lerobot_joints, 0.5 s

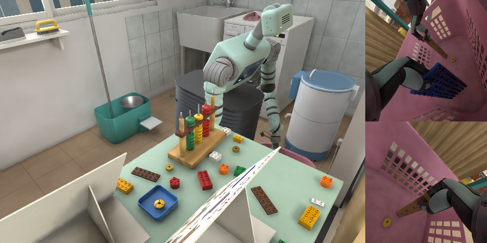R joints 25 4 -36 64 -32 -50 93, 424 -73 229, 0 1 -100, 99 -14 0, 5, tips 14 28 104, 16 47 104, 3 44 103. L joints 19 27 -40 82 30 -26 -8, 365 117 250, 0 0 -100, -64 77 0, 1, tips 14 -31 104, 22 -45 105, 7 -44 104. Torso joints 19. Base. Camera 800 -1081 1320, -60 58 -55, 71 71 -3
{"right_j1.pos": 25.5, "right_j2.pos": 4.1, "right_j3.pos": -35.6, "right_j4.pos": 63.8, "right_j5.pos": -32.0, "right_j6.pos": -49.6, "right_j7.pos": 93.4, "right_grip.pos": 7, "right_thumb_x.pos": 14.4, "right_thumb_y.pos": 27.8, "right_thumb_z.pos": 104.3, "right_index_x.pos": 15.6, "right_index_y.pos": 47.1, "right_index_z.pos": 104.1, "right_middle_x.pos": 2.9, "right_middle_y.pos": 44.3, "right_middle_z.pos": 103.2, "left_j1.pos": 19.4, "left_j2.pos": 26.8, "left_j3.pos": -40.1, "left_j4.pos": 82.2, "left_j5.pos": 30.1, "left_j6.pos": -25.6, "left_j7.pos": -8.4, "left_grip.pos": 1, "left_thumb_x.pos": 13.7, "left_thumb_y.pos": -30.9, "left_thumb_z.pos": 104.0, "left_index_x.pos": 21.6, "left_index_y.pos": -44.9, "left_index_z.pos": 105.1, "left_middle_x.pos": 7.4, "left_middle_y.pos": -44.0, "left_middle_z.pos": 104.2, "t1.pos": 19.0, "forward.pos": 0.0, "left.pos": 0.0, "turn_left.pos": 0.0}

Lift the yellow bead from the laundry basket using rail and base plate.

{"right_j1.pos": 24.7, "right_j2.pos": 4.3, "right_j3.pos": -35.3, "right_j4.pos": 66.1, "right_j5.pos": -30.7, "right_j6.pos": -50.7, "right_j7.pos": 91.8, "right_grip.pos": 0, "right_thumb_x.pos": 15.1, "right_thumb_y.pos": 56.1, "right_thumb_z.pos": 91.1, "right_index_x.pos": 16.9, "right_index_y.pos": 34.5, "right_index_z.pos": 98.2, "right_middle_x.pos": 4.7, "right_middle_y.pos": 33.8, "right_middle_z.pos": 97.2, "left_j1.pos": 19.3, "left_j2.pos": 26.8, "left_j3.pos": -40.1, "left_j4.pos": 82.3, "left_j5.pos": 30.1, "left_j6.pos": -25.7, "left_j7.pos": -8.4, "left_grip.pos": 0, "left_thumb_x.pos": 14.6, "left_thumb_y.pos": -51.0, "left_thumb_z.pos": 95.1, "left_index_x.pos": 18.7, "left_index_y.pos": -37.3, "left_index_z.pos": 102.3, "left_middle_x.pos": 3.6, "left_middle_y.pos": -31.3, "left_middle_z.pos": 96.4, "t1.pos": 19.0, "forward.pos": 0.0, "left.pos": 0.0, "turn_left.pos": 0.0}
